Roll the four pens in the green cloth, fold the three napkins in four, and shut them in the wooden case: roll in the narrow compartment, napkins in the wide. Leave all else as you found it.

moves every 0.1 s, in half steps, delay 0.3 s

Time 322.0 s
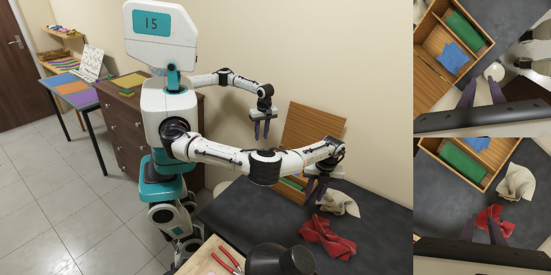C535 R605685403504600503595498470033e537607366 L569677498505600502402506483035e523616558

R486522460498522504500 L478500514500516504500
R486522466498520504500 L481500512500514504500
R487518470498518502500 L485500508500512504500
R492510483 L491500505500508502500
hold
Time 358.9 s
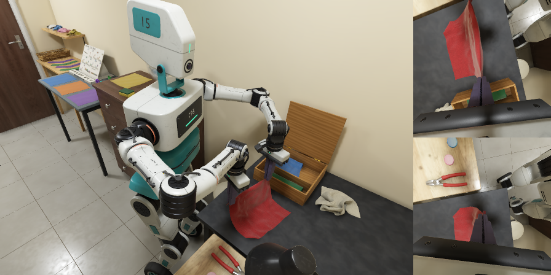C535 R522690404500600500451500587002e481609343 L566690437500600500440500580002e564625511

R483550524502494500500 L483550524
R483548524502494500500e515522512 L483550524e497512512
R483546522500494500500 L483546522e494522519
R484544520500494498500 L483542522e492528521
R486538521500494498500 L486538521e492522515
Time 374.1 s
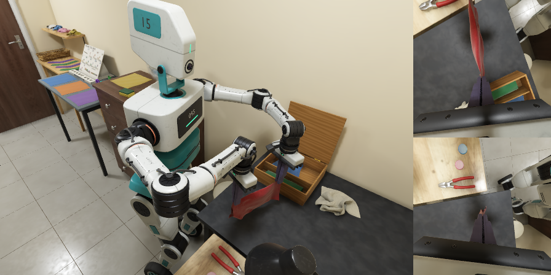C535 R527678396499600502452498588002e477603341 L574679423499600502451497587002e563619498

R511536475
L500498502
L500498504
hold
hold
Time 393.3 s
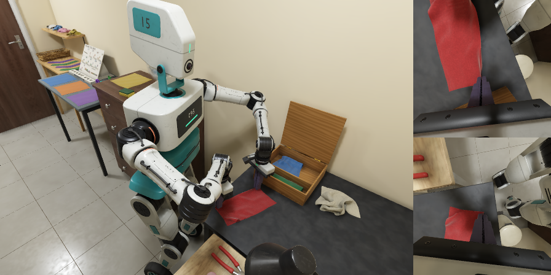C535 R512717421500600500451500587002e491627353 L560717448500600499451500587002e562634522

R500500500500500500507 L500502500500500500508
hold
L500500500
hold
hold
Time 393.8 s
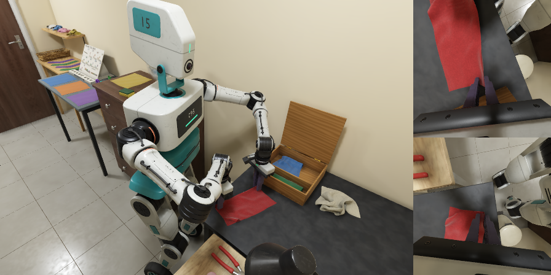C535 R512717421500600500451500587014e491627353 L560717448500600499451500587014e562634522

R497500506500500500508 L497500506500500500507
R494502513500500500513e511496511 L494502513500500500513
R492502515 L492502517
R492500515498500500503 L490502515
R490500515 L490500515
R492498515 L492498515500500500505
R492498515 L492498515
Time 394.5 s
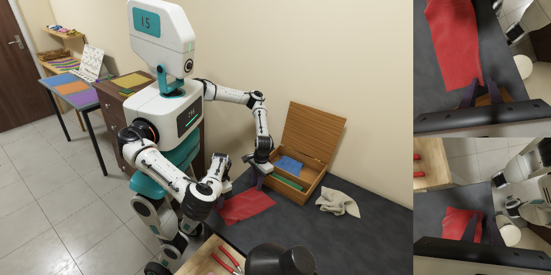C535 R511717424500600500451500587027e493627354 L559717450500600499451501587027e562634524

R493498513 L494498513
R495498508 L495498508
R498498502500500500503
R500500500 L500500500
hold
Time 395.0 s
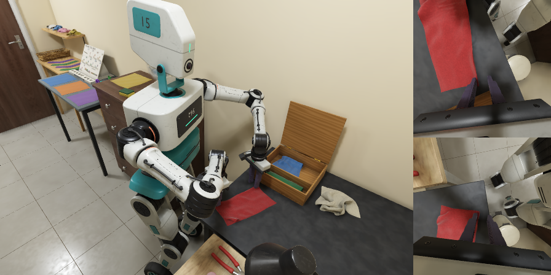C535 R509717428500600500451500587030e495628357 L557717454500600499451501587032e561634528

hold
hold
hold
R500484498500504500500 L498484504500498500500
R500468496500508500497 L497470506500494500500
R503464494500510500500 L495464506500490500500e504480504
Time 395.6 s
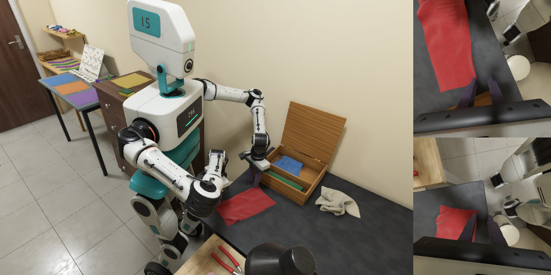C535 R509717428500600500451500587033e495628357 L557717455500600499451500587032e561634529

R503470492500512500500 L493468505502488500500e504482502
R505482489500518500500 L494480501500484500500e502490502
R508494485500526500500 L496490500500480500500
R512502481500532500500 L494494499500476500500
R515502477500534500500 L492494495500474500500
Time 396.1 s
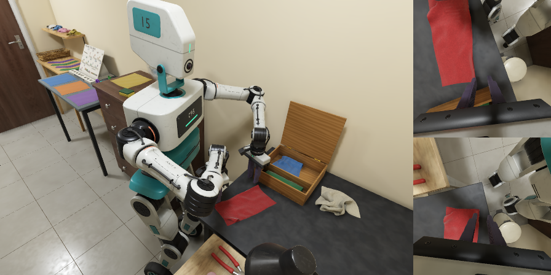C535 R509709426500600500459500591030e494624355 L556709456500600500444500583032e562630530

R519502472500534500500 L492496495500474500500
R522502468500534500497 L492498495500474500500
R526504465500534500500 L490498495500474500500
R528504463500534500500 L491498493500474500500
R530506461500532500500 L491498493500476500500
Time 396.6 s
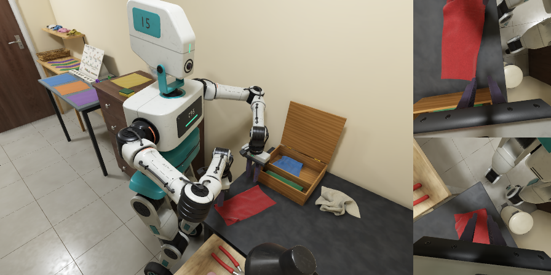C535 R513709420500600500489500599030e490624351 L554707455500600499427501568032e562630530

R531506459500530500500 L491500493500478500500
R528506461500528500500 L491500493500480500500
R528508463500524500500 L491500493500482500500
R526508467498522500500 L493500493500484502500
R521506472498518500500 L494500495500486502500
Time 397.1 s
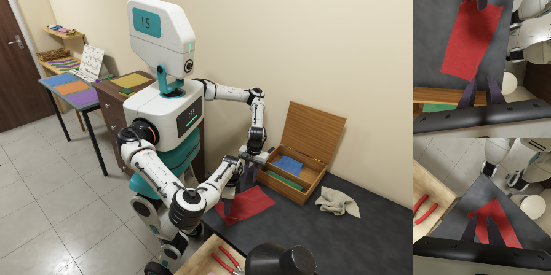C535 R522711409500600501520500598027e485625347 L551707453501600499413501549032e562632528

R514502483
R505500494500502498500
hold
R500500500500500500500
L500500500
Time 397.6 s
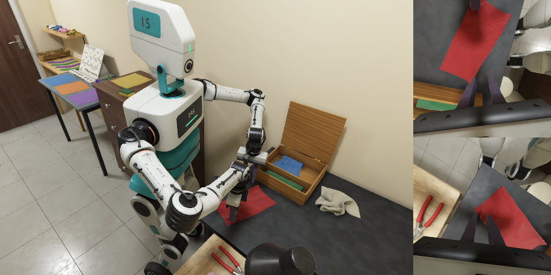C535 R527712403500600500534500594027e483626345 L550707452500600499408500539032e562633526

hold
R500502500500500500503
R502512500500504500500
R504524502500508500500
R504526502500508500500
R502522502
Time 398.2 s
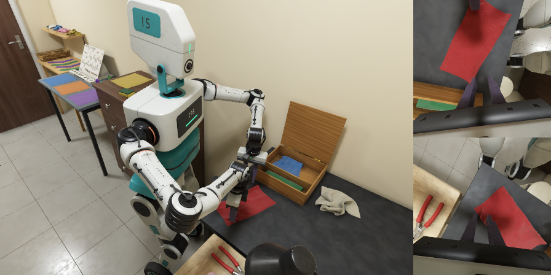C535 R527712403500600500534500594027e483626345 L550707452500600499408500539032e562633526

R502516500500502500500
R500512500
hold
hold
R500500500
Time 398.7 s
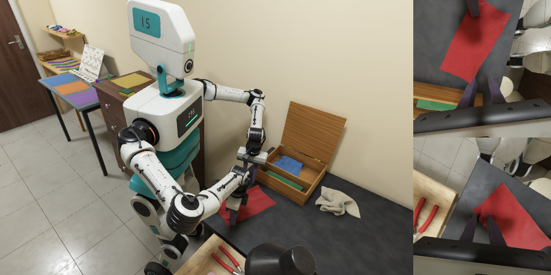C535 R528718403500600500539500592030e484629346 L550707452500600499408500539032e562633526

hold
R500500500500500500495
hold
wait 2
R500500500500500500495
hold
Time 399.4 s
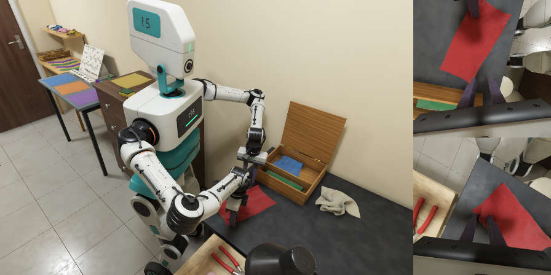C535 R528719403500600500539500592030e484630346 L550707452500600499408500539032e562633526

R500500500500500500494
hold
hold
hold
R500500500500500500496
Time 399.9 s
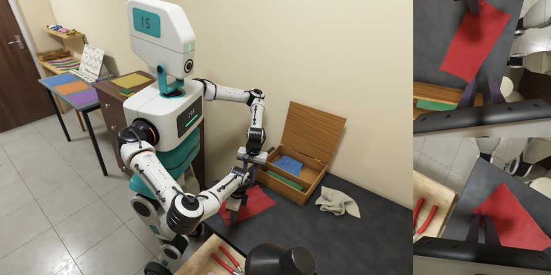C535 R528719403500600500539500592014e484630346 L550707452500600499408500539032e562633526

hold
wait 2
R500500500500500500497
hold
R500500500500500500495
hold
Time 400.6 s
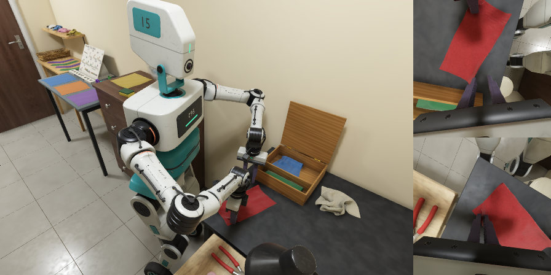C535 R528719403500600500539500592009e484630346 L550707452500600499408500539032e562633526

hold
hold
R500490500
R500480500e502484498
R500476502e504478498
R502478502e502484498
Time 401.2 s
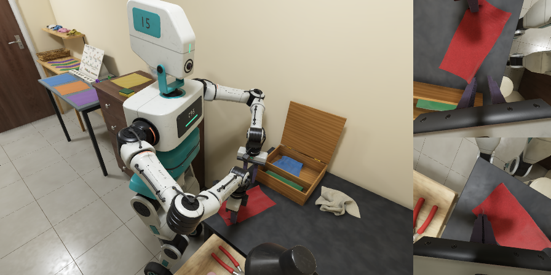C535 R528719403500600500539500592002e484630346 L550707452500600499408500539032e562633526

R500478502
R500478500
R500486500
hold
hold
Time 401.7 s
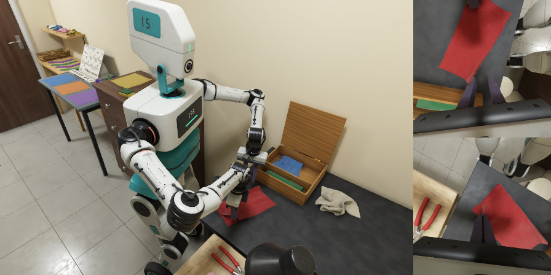C535 R528713403500600500539500592002e484626346 L550707452500600499408500539032e562633526

R502506500
R502512500
R500518500
R500518502
R503516506
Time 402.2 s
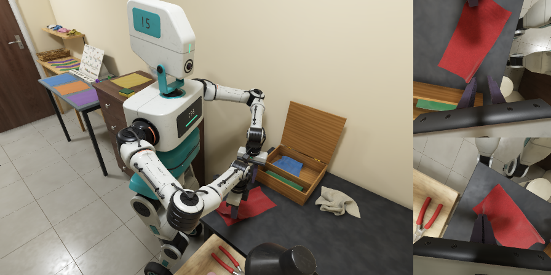C535 R528712403500600500539500592002e484625346 L550707452500600499408500539032e562633526

R505516511
R506514515
R506512515
R505510513
R505508511
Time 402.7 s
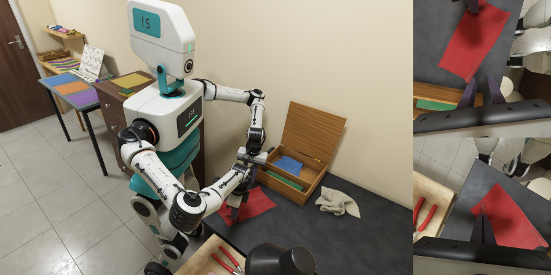C535 R529717405500600500539500592002e485628347 L550707452500600499408500539032e562633526

R503506506
hold
hold
hold
R500500500500500500510
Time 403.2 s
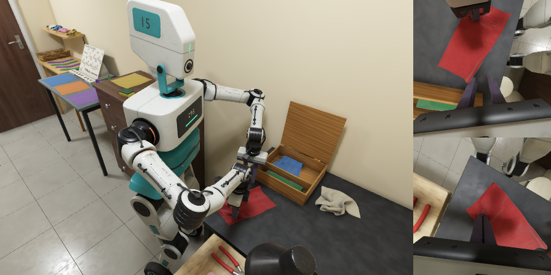C535 R530719408500600500539500592002e488630350 L550707452500600499408500539032e562633526

R500500500500500500505
R500500500500500500507
R498502498
R498504496
R498504496500500500509
R499502494500500500510
R497502494
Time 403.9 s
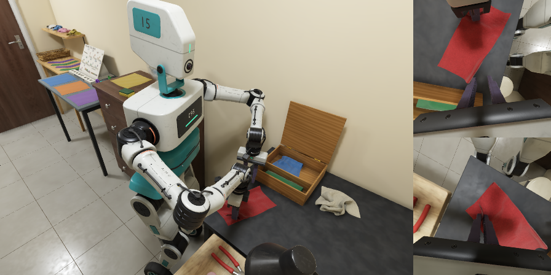C535 R530719408500600500539500592004e487630349 L550707452500600499408500539032e562633526

R496502496500500500504
R496502496
R499504494500500500505
R499504494
R497504494500500500505
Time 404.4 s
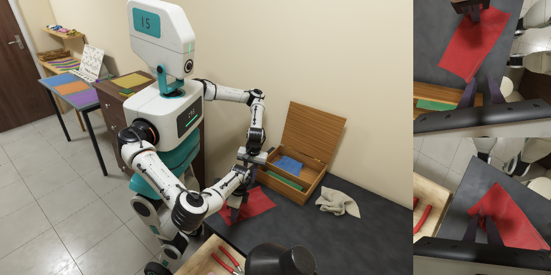C535 R529719406500600500539500592022e486630349 L550707452500600499408500539032e562633526

R497502494
R497504494500500500504
R497504494
R497504494
hold
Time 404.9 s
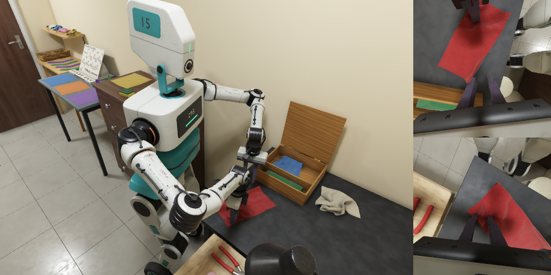C535 R529719405500600501539499592032e485630347 L550707452500600499408500539032e562633526

hold
hold
R500490498498504502500
R502478498498506502500
R506470501500506500500
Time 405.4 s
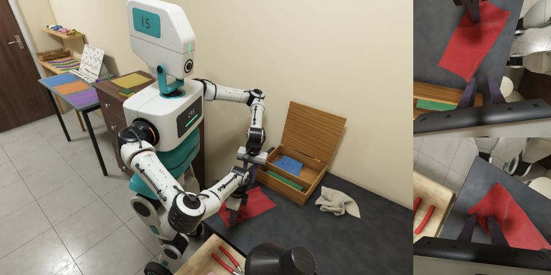C535 R528719404500600501539499592036e484630347 L550707452500600499408500539032e562633526

R506468501500506500500
R506468501500506500500
R506472503500504502500
R504482500498504502500
hold
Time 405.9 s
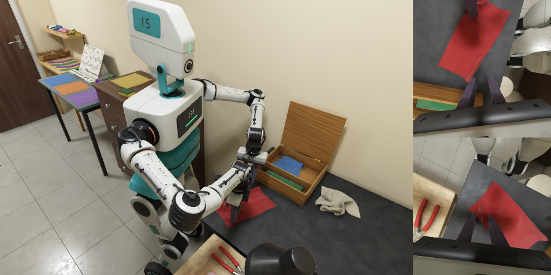C535 R529713404500600500544500590036e485627347 L550707452500600499408500539032e562633526

R500500500500500500500
hold
L498500500500498500500
R507500495500504500500 L494500497500492500500
R513498491500510498500 L489500495500486500503
R517496490500514498500 L485500490502480500500
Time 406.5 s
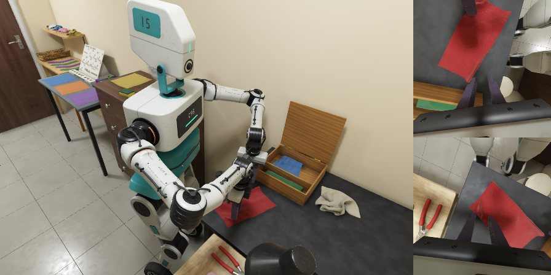C535 R530710404499600499545501589036e486625347 L550707452500600499408500539032e562633526

R519496490500514500500 L481500490502476500504
R523498490500516500500 L479502488500472500500e502500484
R525498495500518500500 L479502488500470500500e500504482
R525498497500520500500 L480500484500468500500e498510478
R524498499500522498503 L478502483500466500500e498510478
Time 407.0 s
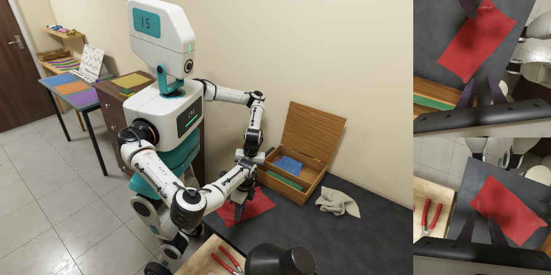C535 R534709402500600500555501584036e486625347 L546707450500600500403500522036e562634523

R524500505502522498500 L478502481500466500500
R523500511502520500500 L478502481498466500500
R523502515502520502500 L480504478496466500500
R520502516504518502500 L483506474496466500500
R518502520504516502500 L487506470496468498500
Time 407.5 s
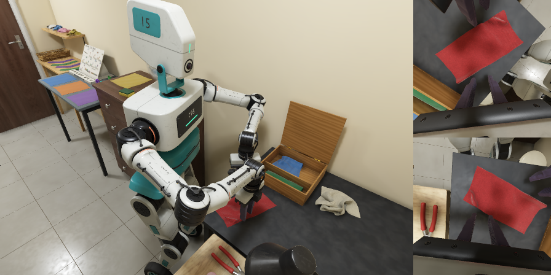C535 R540709402500600501570499571036e488626349 L540707445500600500400500491036e562636518

R516504522504516502500 L489504471496470498500
R515504524504516502500 L489506471496472500500
R514504524504514502500 L491506473496476500500
R512504521502512500500 L494506477496480500500
R508504519502508500500 L496504479496482500500
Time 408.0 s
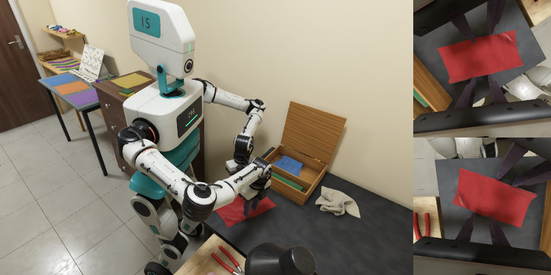C535 R545709407497600504581500559039e493628354 L536709438502600497408501462036e560640511

R505502513502504500500 L497502488
R502502504500502500500
R500500500
hold
R500500500 L500502500
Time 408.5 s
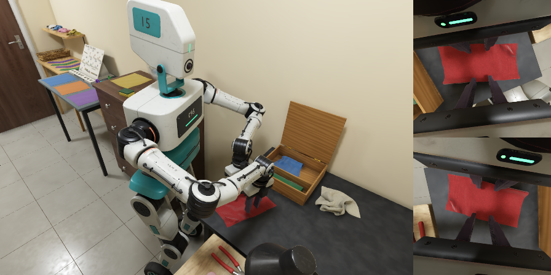C535 R548710412497600506585500552039e495629358 L535710433503600495415500448036e559642507

R502510500 L500510500
R502520500500498500500e504502504 L502520502500498500500
R502526500 L502526500
R504526500500498500500 L500526500500498500500
R502524500 L500524500
R500522500 L500522500500498498500
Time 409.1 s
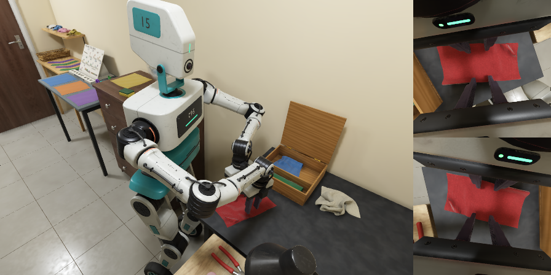C535 R548712412497600506585500552039e496630359 L535712433503600495415500448036e559644507

R500516500 L500516500
R500510500 L500510500
R500506500 L500506500
L500502500
R500500500500500500497
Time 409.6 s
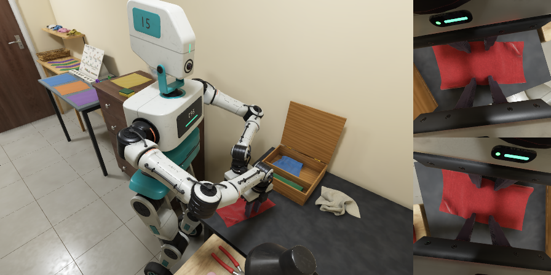C535 R548718412496600506585500553039e496633360 L535718433504600495416501447036e558647507

hold
hold
R500500500500500500509
hold
hold
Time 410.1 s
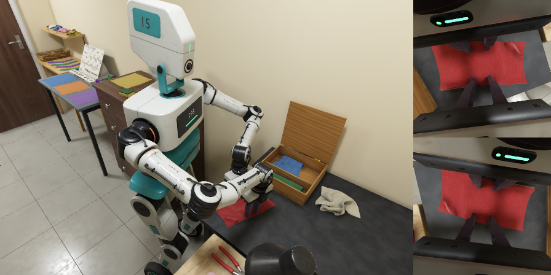C535 R548719412497600506585500553036e496633360 L535719433504600495416501446036e557647507

R500502500 L500502500
R500506500 L500504500
R500508500 L500506500
hold
L500506500
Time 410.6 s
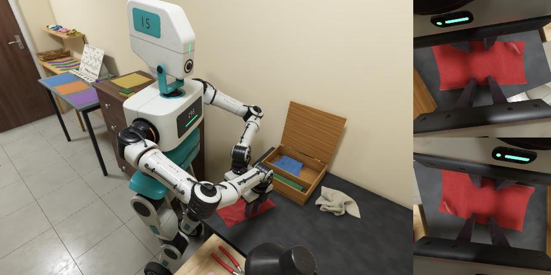C535 R548719412497600506585500553038e496633360 L535719433504600495416501446036e557647507

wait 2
R498508500500500500494 L500506500500500500496
L500504500
hold
R500506500
L502506500
hold
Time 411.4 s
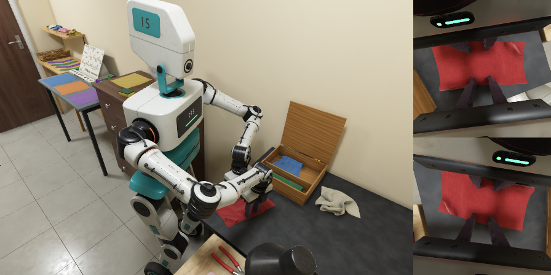C535 R548719412497600506585499553038e496633360 L535719433504600495415500447034e557647507

R498508500502500500496 L502504500500500500495
hold
L502506502
R498506500
R498506500500500502494 L502504502500500500495
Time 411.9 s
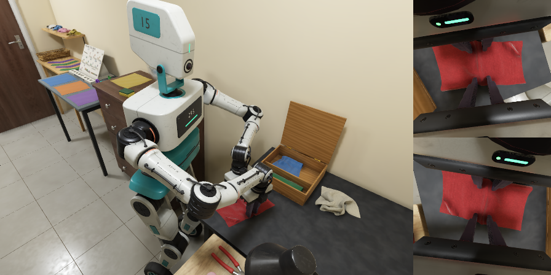C535 R548719412497600506585499553028e496633360 L535719432503600494415500447028e557647507

hold
R500508500
hold
R500506500500500500496 L500506500502500500495
hold
hold
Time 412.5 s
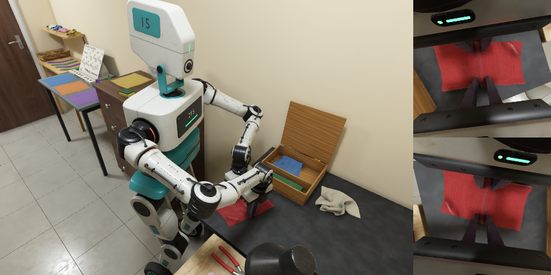C535 R548719412497600506585500553022e496633360 L535719432503600494415500447023e557647508

hold
R498506500500500500494 L502506502500500500495
hold
hold
hold
